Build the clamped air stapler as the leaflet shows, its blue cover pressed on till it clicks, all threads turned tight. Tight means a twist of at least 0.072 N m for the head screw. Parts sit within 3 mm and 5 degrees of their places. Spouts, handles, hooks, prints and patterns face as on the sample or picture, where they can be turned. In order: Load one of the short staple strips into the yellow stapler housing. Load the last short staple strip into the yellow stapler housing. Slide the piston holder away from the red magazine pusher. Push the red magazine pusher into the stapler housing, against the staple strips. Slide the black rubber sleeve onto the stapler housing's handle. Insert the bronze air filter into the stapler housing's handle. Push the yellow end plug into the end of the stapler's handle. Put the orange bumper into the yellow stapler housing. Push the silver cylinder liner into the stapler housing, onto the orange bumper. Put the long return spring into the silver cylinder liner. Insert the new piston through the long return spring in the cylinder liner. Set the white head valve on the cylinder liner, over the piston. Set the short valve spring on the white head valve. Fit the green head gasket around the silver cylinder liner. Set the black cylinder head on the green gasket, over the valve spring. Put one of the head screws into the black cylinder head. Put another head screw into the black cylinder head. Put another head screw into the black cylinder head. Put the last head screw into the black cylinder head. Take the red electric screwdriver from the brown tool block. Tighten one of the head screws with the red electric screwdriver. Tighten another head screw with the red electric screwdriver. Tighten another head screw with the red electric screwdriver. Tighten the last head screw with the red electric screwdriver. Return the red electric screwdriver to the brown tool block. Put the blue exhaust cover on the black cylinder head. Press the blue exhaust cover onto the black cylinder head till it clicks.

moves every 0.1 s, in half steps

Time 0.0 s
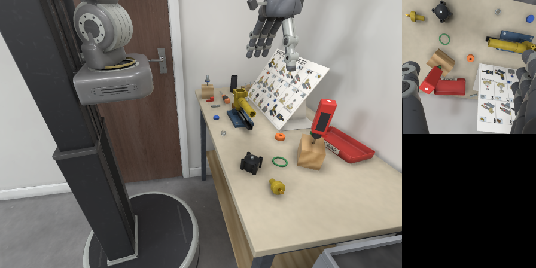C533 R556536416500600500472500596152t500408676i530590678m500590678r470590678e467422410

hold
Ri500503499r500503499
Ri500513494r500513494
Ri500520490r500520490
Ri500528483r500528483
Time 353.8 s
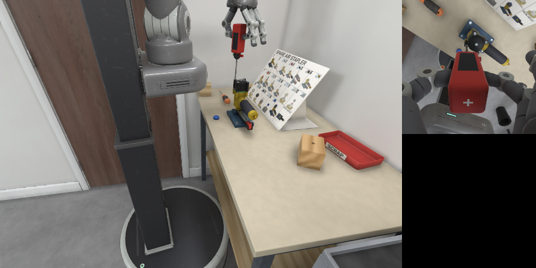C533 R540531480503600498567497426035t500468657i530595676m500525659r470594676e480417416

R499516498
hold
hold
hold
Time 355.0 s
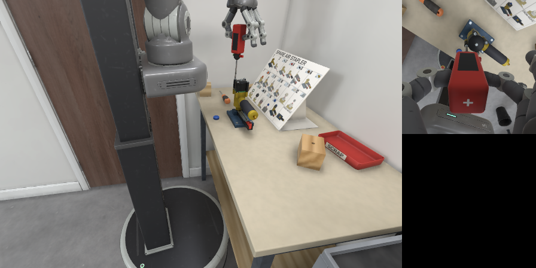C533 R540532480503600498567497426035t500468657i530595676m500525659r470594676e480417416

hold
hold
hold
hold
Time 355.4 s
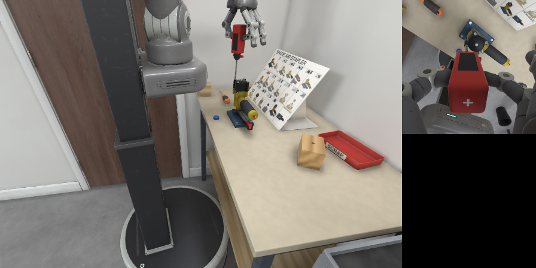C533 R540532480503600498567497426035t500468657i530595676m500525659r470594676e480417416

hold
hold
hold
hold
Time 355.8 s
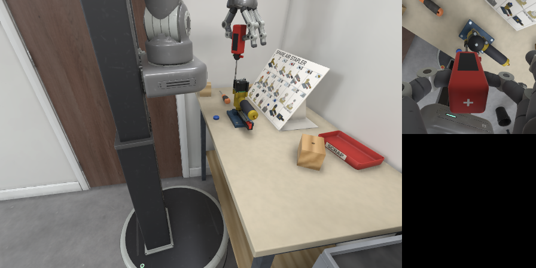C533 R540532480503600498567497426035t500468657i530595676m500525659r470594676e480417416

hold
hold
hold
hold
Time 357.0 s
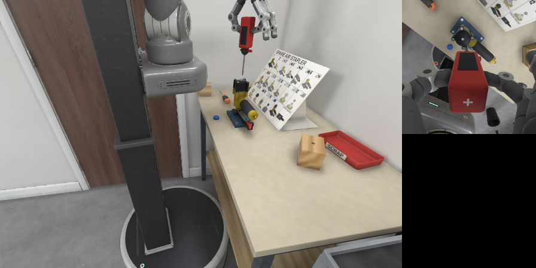C533 R547525468503600499574497433034t500468657i530595676m500525660r470594676e479418407

R555508416498490501500e491500504
R555512416500492500500
R555516416500492500500
R557518415499492498500
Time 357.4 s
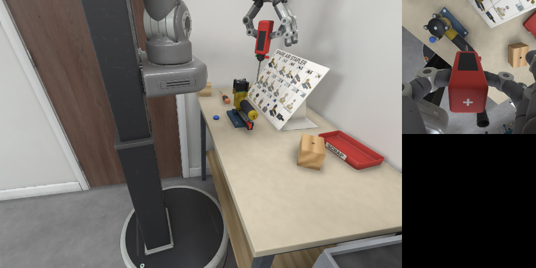C533 R559528450502600499579498439034t500468657i530595676m500525660r470594676e478418409

R557520417497492499500
R556522419497492499500
R553524423499492498500
R552526421499492498500
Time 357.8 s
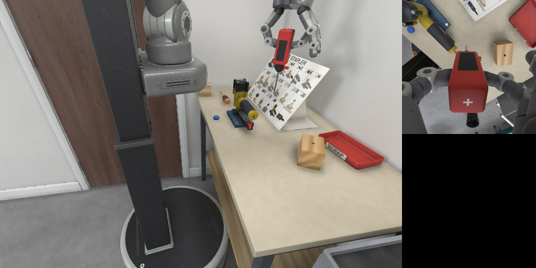C533 R570532434502600499583498444034t500468657i530595676m500525660r470594676e484417421

R551526424499492498500
R549526429499492498500
R547528429499492498500
R548532427499492498500
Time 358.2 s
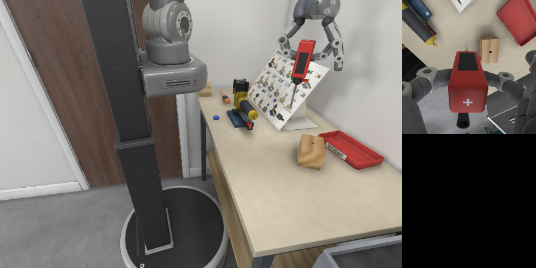C533 R581538418502600499586498449034t500468657i530595676m500525660r470594676e499420441

R548538427499492498500
R549544429499490498500
R545548435499490498500
R535550447499490498500
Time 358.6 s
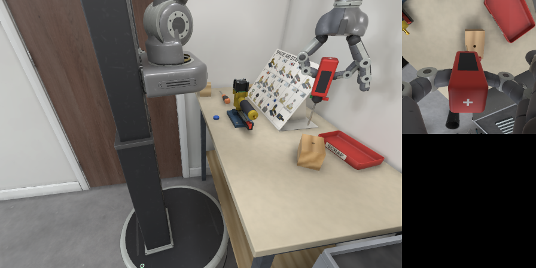C533 R593549400502600499590498456034t500468657i530595676m500525660r470594676e519428444

R525546464499492498500
R512536482
R505522496e517512504
R500508500
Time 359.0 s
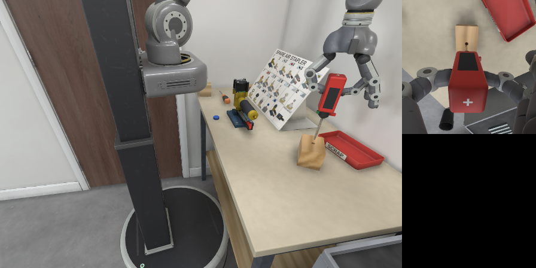C533 R597558394502600499591497459034t500468657i530595676m500525660r470594676e529434443

R499500503
hold
hold
R500504500
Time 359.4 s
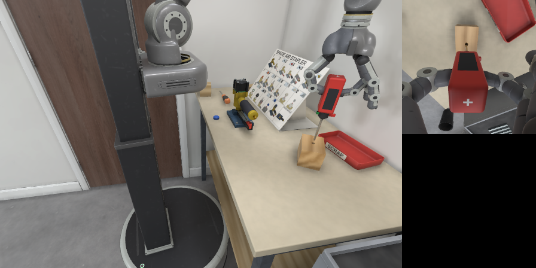C533 R597558395503600499591497459034t500468657i530595676m500525660r470594676e528434443

R500510500
R500512500
R500512500
R500510500
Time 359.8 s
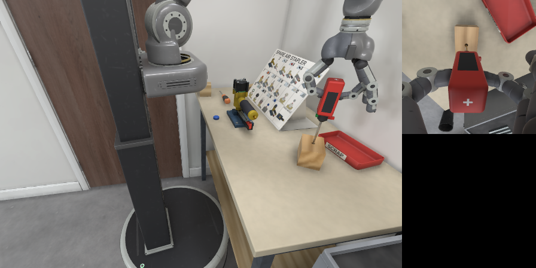C533 R597560394503600499591497459034t500468657i530595676m500525660r470594676e530435443

R501508502
hold
hold
hold
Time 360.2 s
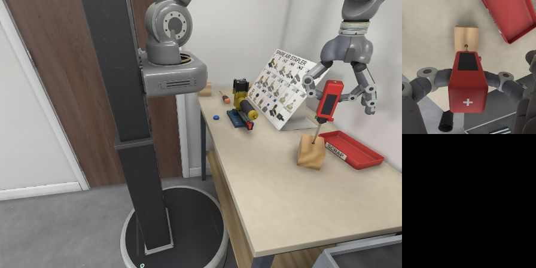C533 R597562395503600499591497459034t500468657i530595676m500525660r470594676e531435443

hold
R499514498
R499530498
R500542500
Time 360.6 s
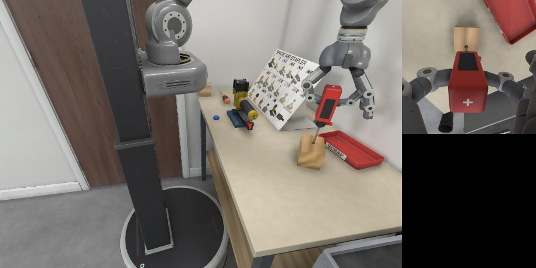C533 R597566394503600499591497459034t500468657i530595676m500525660r470594676e533437443

R499544503
R498538501
R497530499
R499522498
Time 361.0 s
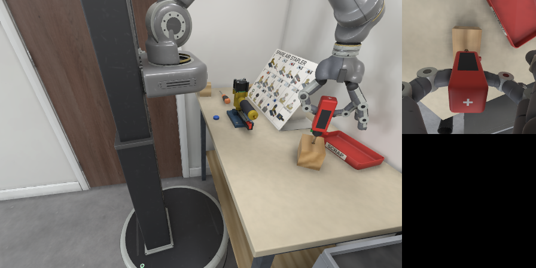C533 R597575394503600499591497459034t500468657i530595676m500525660r470594676e538440443

R500514500
hold
R498498501
R498498501
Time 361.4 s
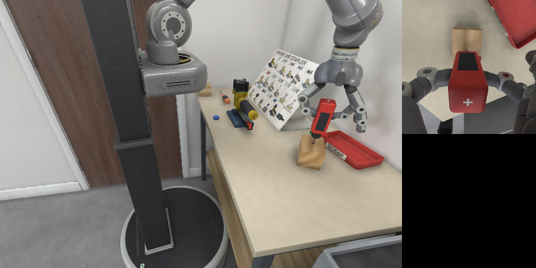C533 R597577395503600499591497459034t500468657i530595676m500525660r470594676e539441442

hold
R500500500t500521490m500467480
Rt500508497m500487495
Rt500499500m500500501
Rt500498500m500501500
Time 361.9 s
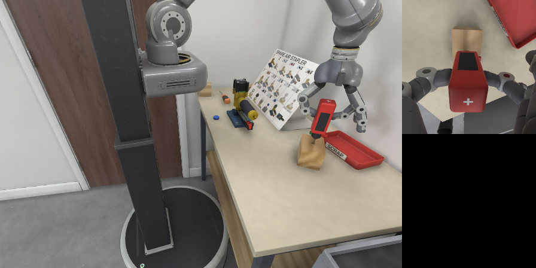C533 R597577394503600499591497459039t500465658i530595676m500527661r470594676e539441442

Rt500497500m500502500
Rt500496499m500503499
Rt500493506i500514493m500512504r500514493
Rt500492509i500520489m500511505r500517491
Rt500499503i500517490m500507504r500521488
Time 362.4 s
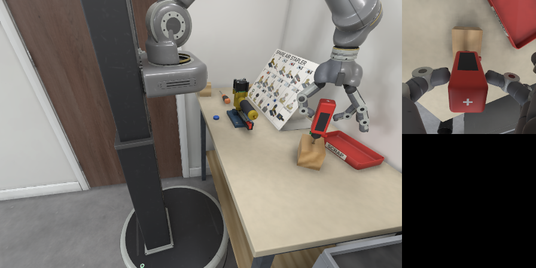C533 R597577395503600499591497459054t500459662i530606670m500536664r470604671e539441442

Ri500515489r500514491
Ri500512491r500512492
Ri500509493m500499500r500509493
Rt500500499i500505496
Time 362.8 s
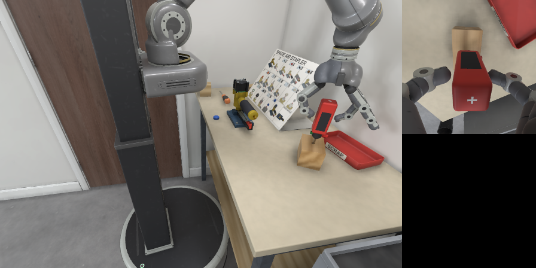C533 R597577395503600499591497459054t500461662i530623659m500538665r470622660e539441442

Rt500499500
Rr500501499
R500496500t500500501
R500484500
R500472500
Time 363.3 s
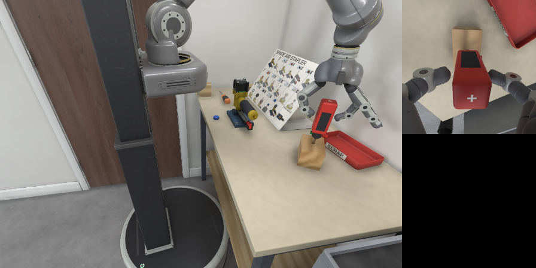C533 R597575395503600499591497459054t500460663i530625657m500538665r470624657e538440443

R500464500
R500462500
R500462500
R500460500500498500500t500502497m500496495e479486506
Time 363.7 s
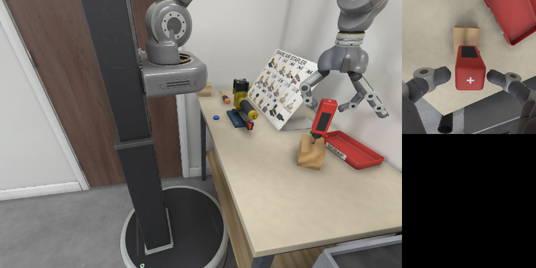C533 R597567395503600499591497459054t500461663i530625657m500538665r470625657e533437443

R500450504500496500500t500505495m500495495
R500444511500490500500
R499452520500480500500m500496499
R499468530501470502500m500496500
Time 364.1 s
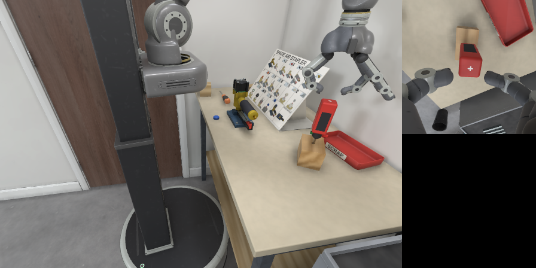C533 R597556397504600499594496467044t500465658i530625657m500532660r470625657e526432443

R499478541499464503500t500501500m500496500
R498482550499464503500t500502501
R496484555501464502500t500503501
R498486559500464500500t500504500i500499501m500497499r500499501
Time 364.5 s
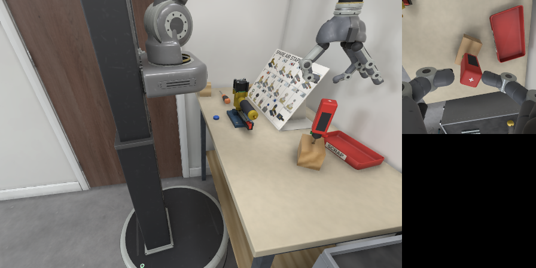C533 R596552407503600500600497494039t500467658i530625657m500529660r470625657e520428443

R498488561500464500500t500502500i500500499m500499500r500500499
R496490566501464502500i500500499m500501500r500500499
R498492570501466502500i500501499m500501500r500501499
R498492572500466500500
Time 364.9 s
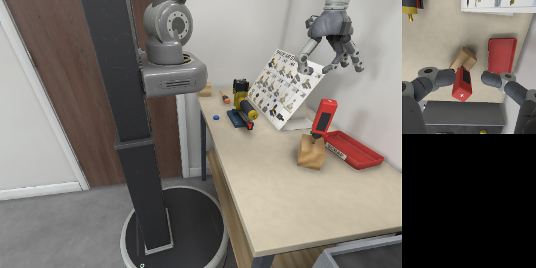C533 R596550420502600501598497518036t500469658i530624657m500528660r470624657e515426444

R498492572500464500500
R497494574500464500500e487498516
R497496568501468502500
R498498559501474502500
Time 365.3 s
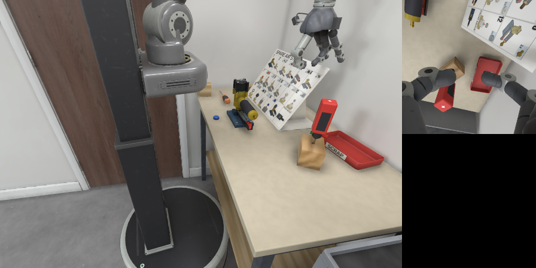C533 R595548438502600501589498546036t500469658i530625656m500528660r470625656e511425446

R499498541500482500500
R498498529502488499500
hold
R500500504500498500500
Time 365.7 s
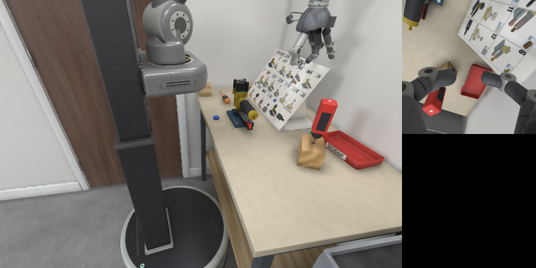C533 R595548445502600501583498555036t500469658i530625656m500528660r470625656e511425447

hold
hold
hold
R501500497 B494500500
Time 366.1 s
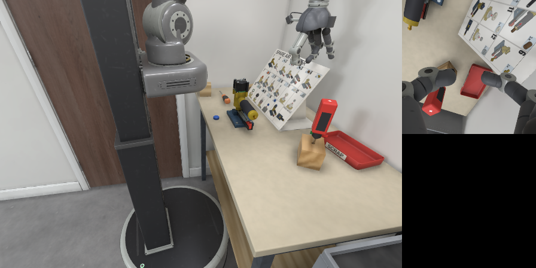C533 R595548445502600501583498555036t500469658i530625656m500528660r470625656e511425447

B483500500
B472500500
B461500500
B452500500
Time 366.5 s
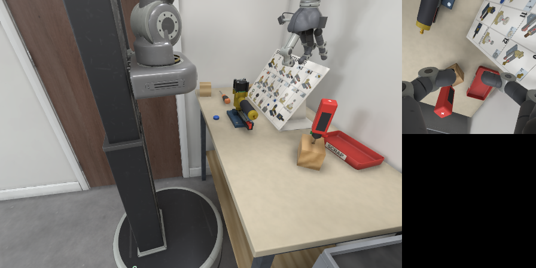C533 R584548441502600501583498555036t500469658i530625656m500528660r470625656e500425444

B445500500
B440500500
B436500500
B435500500
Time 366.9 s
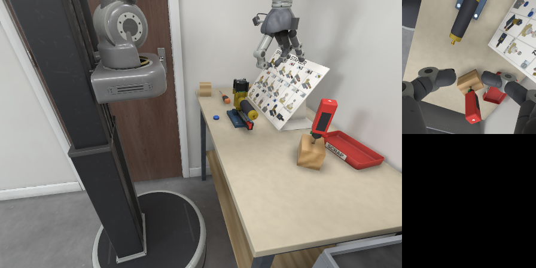C533 R559548434502600501583498555036t500469658i530625656m500528660r470625656e475425437

B437500500
B441500500
B446500500
B454500500
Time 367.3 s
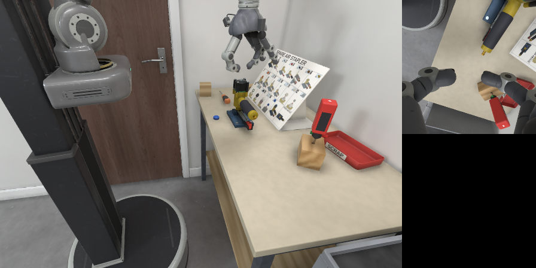C533 R536548427502600501583498555036t500469658i530625656m500528660r470625656e449425430

B463500500
R503502501 B473500500
B484500500
hold
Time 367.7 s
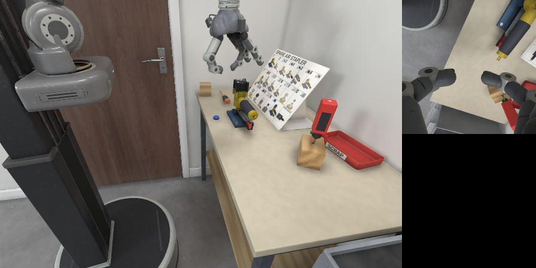C533 R521548423502600501583497555036t500469658i530625656m500528660r470625656e437425426

hold
hold
hold
hold
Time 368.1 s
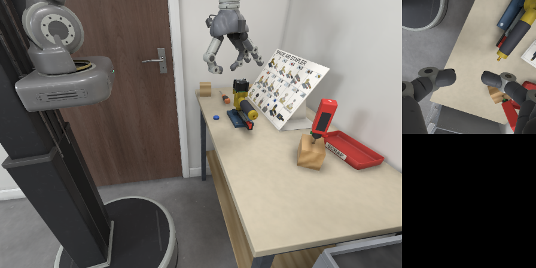C533 R522548423502600501583498555036t500469658i530625656m500528660r470625656e437425426

hold
hold
hold
R495508509500494500500
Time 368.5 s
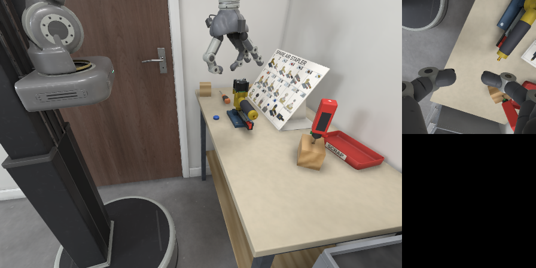C533 R522548423502600501583498555036t500469658i530625656m500528660r470625656e437425426

R488520520500486500500
R483532533500476500500
R480540540501470497500
R480546547501466497500
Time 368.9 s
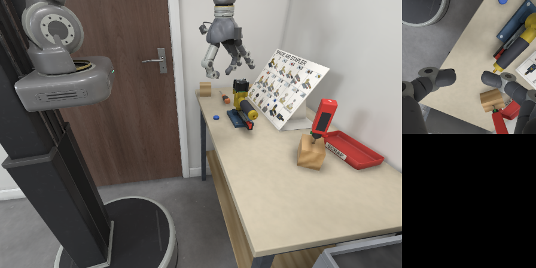C533 R518554430502600502573497568036t500469658i530625656m500528660r470625656e438426428

R479550549501464497500
R480554553501462497500
R481556555502462499500
R484558556502464499500
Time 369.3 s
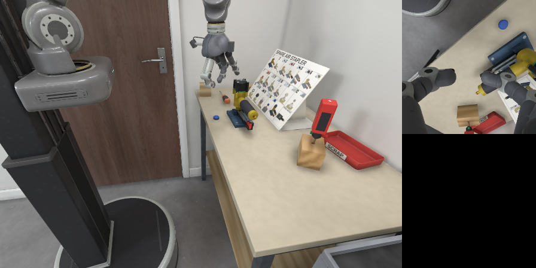C533 R514566441502600503551496586036t500469658i530625656m500528660r470625656e442429432

R489562558501464497500
R495568564501462497500
R503572568500464500500
R513576570500466500500
